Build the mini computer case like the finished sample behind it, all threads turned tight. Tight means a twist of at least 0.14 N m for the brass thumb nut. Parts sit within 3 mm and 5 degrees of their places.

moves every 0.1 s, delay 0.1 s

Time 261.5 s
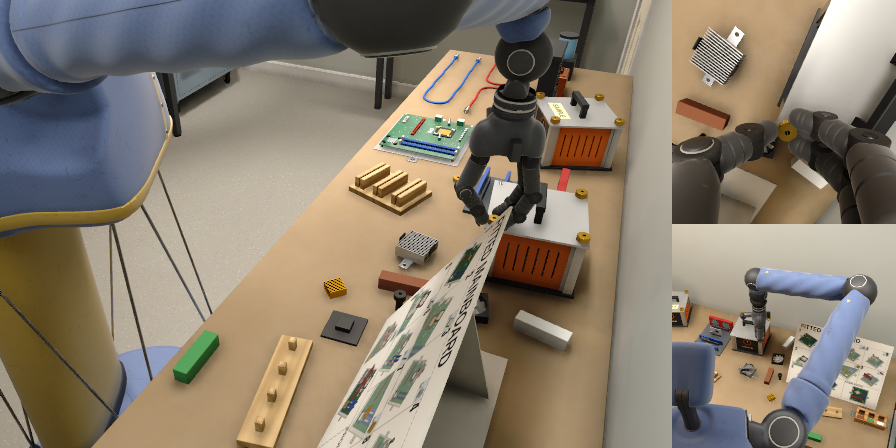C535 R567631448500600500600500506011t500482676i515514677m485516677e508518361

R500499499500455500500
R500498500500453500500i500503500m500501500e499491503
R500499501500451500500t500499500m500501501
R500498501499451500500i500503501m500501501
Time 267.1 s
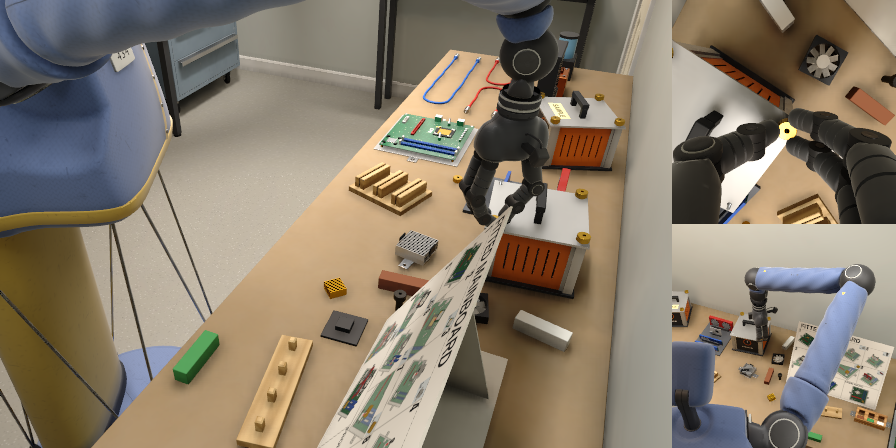C535 R568631448500600500401500489007t500484676i515514677m485513677e507507365

R498499500500549500500e502511497
R498499500500549500500
R498499501500549500500
R497500501500549500500e503512497
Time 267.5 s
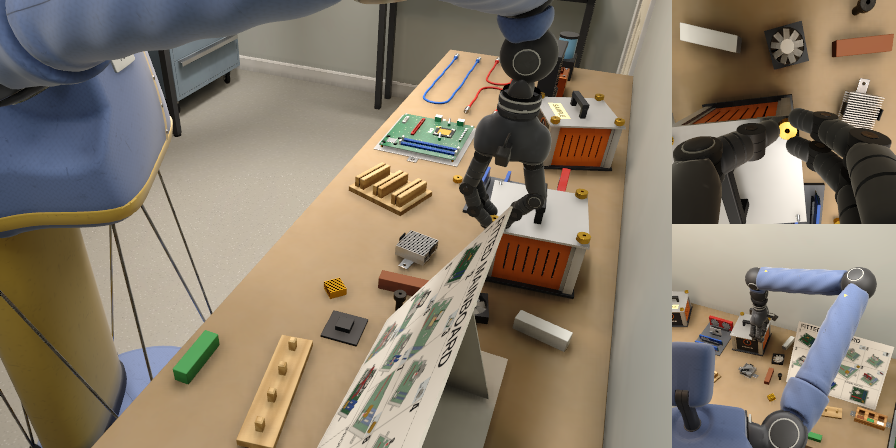C535 R568631447501600500417501556007t500484676i515514677m485513677e507510363

R498499501500549501500
R497499501500550501500
R497500501500549500500e502513496
R497499501500549500500
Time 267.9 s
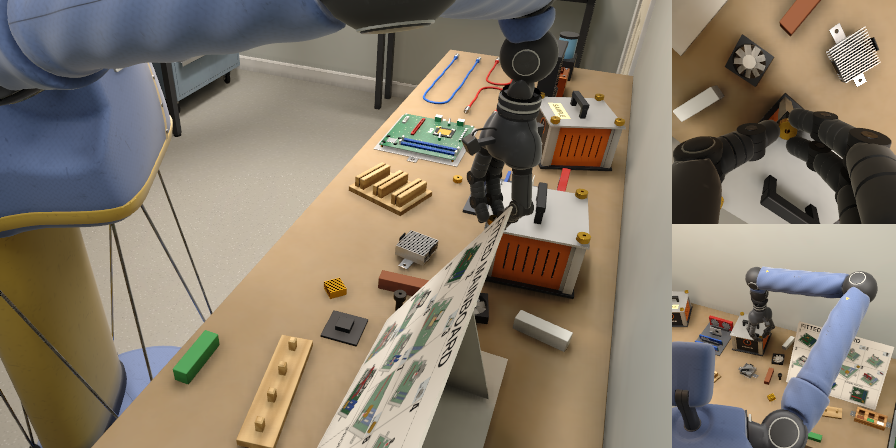C535 R568631447500600500475500597007t500484676i515514677m485513677e508515361

R497499502500550500500e502510498
R498500502500550500500
R498499502500550500500t500508497
R498499502500550500500e502510498
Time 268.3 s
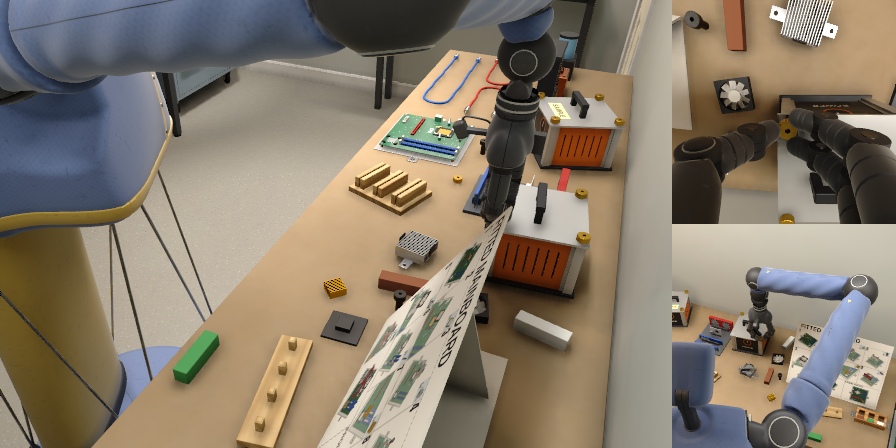C535 R567631447500600500547500589007t500485676i515514677m485514677e508519360

R498500502500549500500
R498499502500549500500
R499499502500550500500e502510499
R499500502500546500500t500506498i500495499m500497499
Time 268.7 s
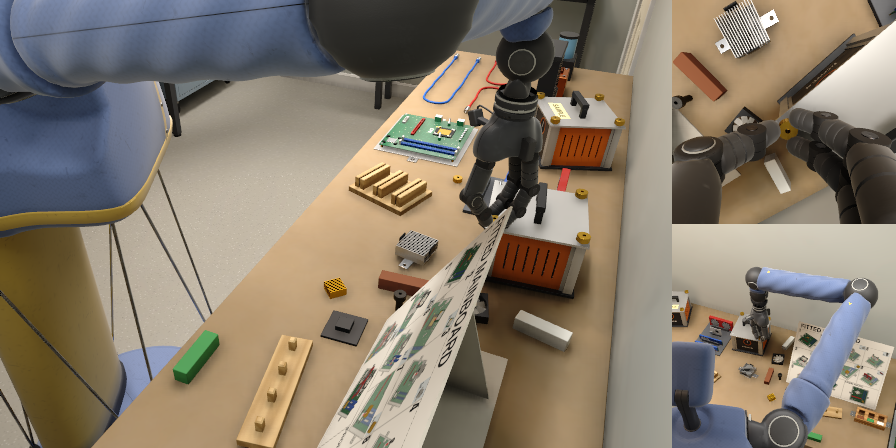C535 R566631447500600500594500535007t500485676i515514677m485514677e508523359

R499499502500530500500t500502499i500498499m500499499e500501500
R499499501500510500500t500499500i500501500m500501500e499491502
R500499500500485500500t500498500i500502500m500502500e498484504
R500499500500466500500t500497500i500503500m500504500
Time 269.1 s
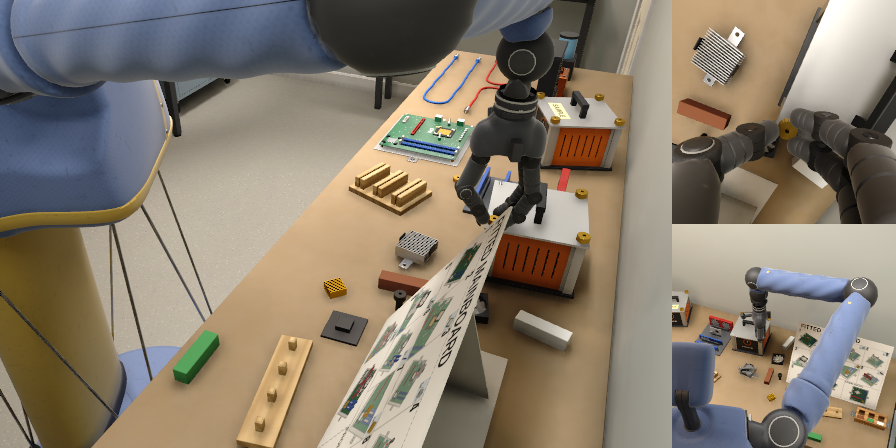C535 R566631448500600500600500503009t500483676i515515678m485514677e509522359

R500499500500458499500t500497500i500503500e498491502
R500499500500454499500i500503500m500503500
R500497501500452500500
R499498501500451500500e500492504
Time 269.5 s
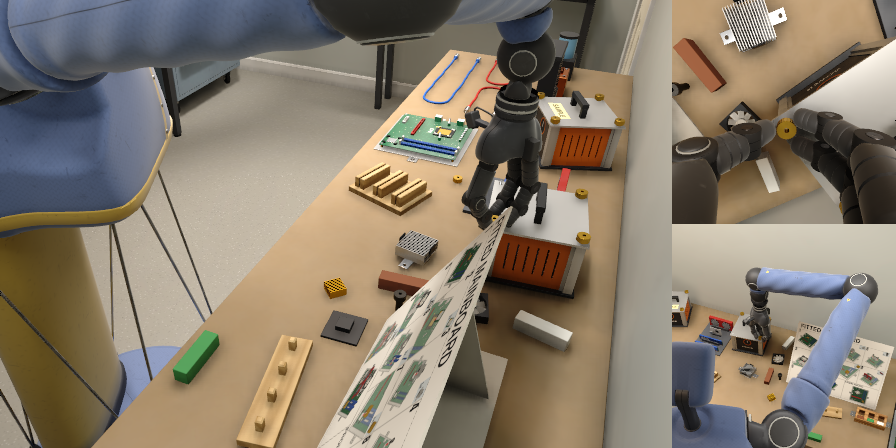C535 R567631447500600500579500562016t500480676i515519678m485518677e508517360

R500498501500452500500t500499500i500501500m500501501
R500498501500451500500m500501501e499490505
R500499501500452500500t500499500i500501500
R500498501499451499500t500499500m500501500
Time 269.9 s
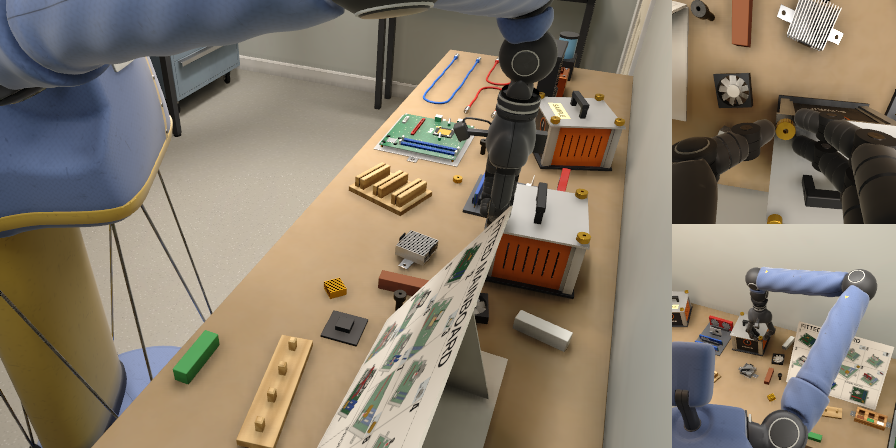C535 R567631447500600500519500598018t500479676i515520678m485520678e507513362

R500498502500451499500e500491505
R499498502500450500500
R499499502500451500500
R499499501500452500500
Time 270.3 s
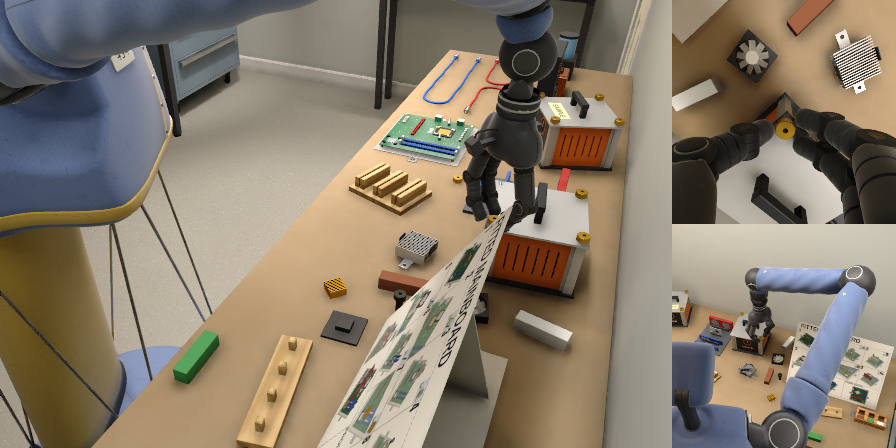C535 R568631448500600500449500586020t500478676i515520678m485520678e507508364

R499498501499454500500
R499498502500453500500
R499499502500452500500
R499499502500450499500
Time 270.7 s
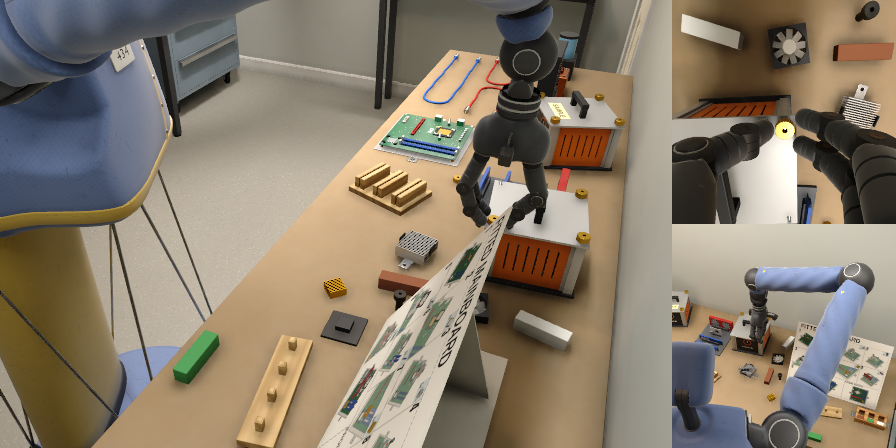C535 R568631448500600500406500534020t500478676i515520678m485520678e507505366

R499498502500450499500e499489507
R499498502500449500500
R498498502500449500500
R498498502500449500500e499489508
